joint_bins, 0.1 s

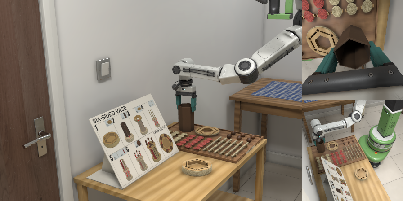R joints -51 53 62 62 -45 -93 91, 878 179 127, 0 0 -100, 100 -2 0, 75. Torso joints 547. Base. Camera -40 2018 774, 50 -82 -28, -86 -51 -3

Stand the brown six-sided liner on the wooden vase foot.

128 128 128 128 128 128 128 200 128 128 128 128
